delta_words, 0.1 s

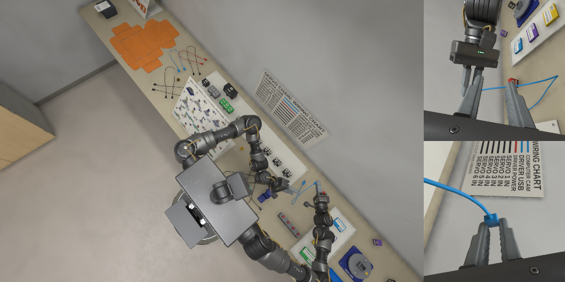R 702 1258 182, 10 17 98, -20 -96 18, 15. L 545 1248 130, 90 26 -34, -32 94 -12, 31. Base. Camera 2284, 6 94 32, 100 -6 0

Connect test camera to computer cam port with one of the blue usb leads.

R right 1 up 2 near 1 tipaway 3 cw 7 tipleft 6 close 15 L right 33 up 1 away 35 tipaway 2 ccw 1 tipright 4 B500500500
